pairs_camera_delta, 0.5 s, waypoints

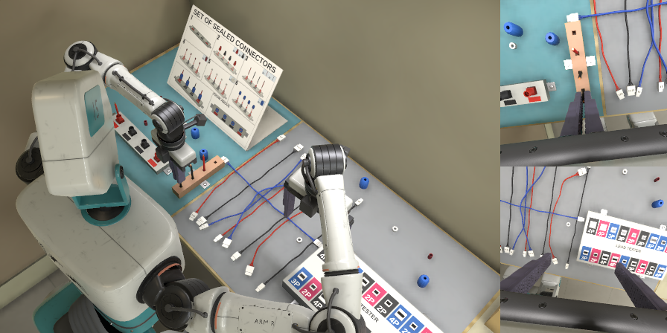R 140 141 1185, 0 58 81, 74 55 -39, 128. L -196 28 1459, -1 55 83, 67 62 -40, 6. Base. Camera 1278, 0 -59 -81

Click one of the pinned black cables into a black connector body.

L: position x=-2 y=-13 z=-14 grip=-5 | base forward=+0 left=+0 turn_left=+0.0
